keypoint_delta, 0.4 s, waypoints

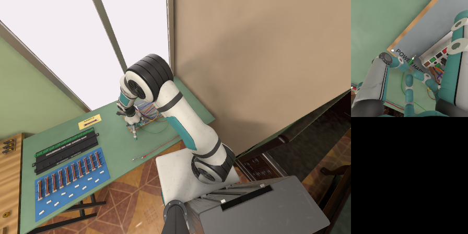R -278 787 422, -1 100 2, 91 0 41, 16, tips 0 -16 133, 113 -36 129, 10 13 133, -10 13 132, -112 -36 129. Base. Camera 832, 0 85 52, 100 0 0

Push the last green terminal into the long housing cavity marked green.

R500536498501499508492499504t500500500i500500500m499499500r500500500l500500500 B500500500
